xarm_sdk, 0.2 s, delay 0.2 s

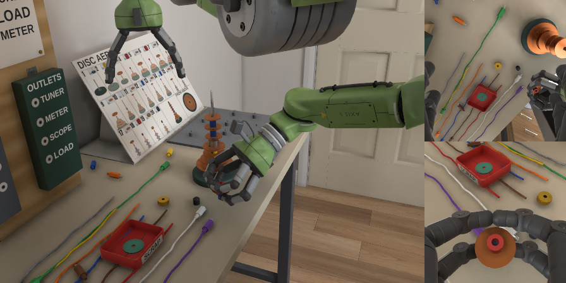R 471 40 61, 25 79 -56, 95 -30 1, 0, tips 18 -8 130, 18 4 130, -18 13 130, -18 -14 130. L 655 56 280, 0 0 -100, -56 -83 0, 126, tips 18 74 147, 18 -73 147, -18 -73 147, -18 74 147. Base. Camera -74 488 520, 69 -57 -44, -65 -76 -4
right.set_servo_cartesian([471.3, 40.5, 60.8, 179.5, -55.8, 72.9])
right.set_gripper_position(0)
right.move_thumb(18.2, -8.1, 130.4)
right.move_index(18.4, 4.4, 130.4)
right.move_middle(-18.4, 13.1, 130.2)
right.move_ring(-18.4, -13.5, 130.2)
left.set_servo_cartesian([654.9, 55.6, 279.5, 179.8, -0.1, -34.3])
left.set_gripper_position(850)
left.move_thumb(18.1, 73.9, 146.9)
left.move_index(18.4, -73.5, 146.7)
left.move_middle(-18.4, -73.3, 146.7)
left.move_ring(-18.4, 73.9, 146.6)
base.move(0.0, 0.0, 0.0)

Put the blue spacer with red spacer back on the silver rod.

right.set_servo_cartesian([471.2, 41.2, 70.2, 179.6, -56.0, 72.9])
right.set_gripper_position(3)
right.move_thumb(18.2, -6.9, 129.5)
right.move_index(18.4, 1.4, 128.4)
right.move_middle(-18.4, 10.1, 128.4)
right.move_ring(-18.4, -10.6, 128.6)
left.set_servo_cartesian([654.9, 55.3, 279.6, 179.9, -0.1, -34.3])
left.move_thumb(18.1, 73.8, 147.0)
left.move_index(18.4, -73.9, 146.5)
left.move_middle(-18.4, -73.7, 146.5)
left.move_ring(-18.4, 74.5, 146.2)
base.move(0.1, -0.1, 0.0)
